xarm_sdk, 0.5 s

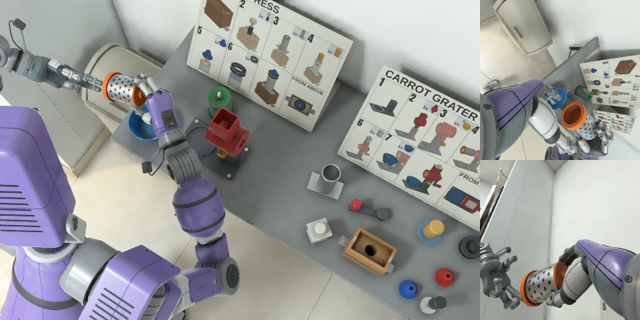R 453 110 226, 24 91 -33, 56 15 81, 57, tips 15 7 125, 24 78 125, 6 79 125, -10 43 55. L 416 232 219, 13 -99 3, -34 -2 94, 90, tips 15 6 124, 24 -100 125, 6 -99 125, -10 -41 66. Base. Camera 85 -427 1369, 29 19 -94, 52 -85 -1
right.set_servo_cartesian([453.2, 109.6, 226.1, 112.3, -28.6, 153.9])
right.set_gripper_position(502)
right.move_thumb(15.1, 6.6, 124.7)
right.move_index(23.6, 78.0, 125.5)
right.move_middle(6.3, 78.6, 125.1)
right.move_ring(-10.1, 42.9, 55.3)
left.set_servo_cartesian([415.9, 232.2, 218.8, 88.3, -19.9, 8.3])
left.set_gripper_position(798)
left.move_thumb(14.8, 5.8, 124.2)
left.move_index(23.9, -99.5, 125.5)
left.move_middle(6.5, -99.3, 124.9)
left.move_ring(-10.1, -40.5, 65.7)
base.move(0.0, 0.0, 0.0)

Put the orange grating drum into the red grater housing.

right.set_servo_cartesian([430.2, 100.4, 225.5, 99.8, -36.2, 157.2])
right.set_gripper_position(373)
right.move_thumb(17.9, 44.6, 117.6)
right.move_index(21.8, 59.0, 122.0)
right.move_middle(5.5, 61.0, 120.0)
right.move_ring(-10.1, 42.9, 55.2)
left.set_servo_cartesian([415.6, 232.3, 218.8, 88.3, -19.9, 8.3])
left.set_gripper_position(797)
left.move_thumb(14.8, 6.4, 124.0)
left.move_index(23.7, -99.1, 125.5)
left.move_middle(6.4, -99.5, 124.9)
left.move_ring(-10.1, -40.5, 65.8)
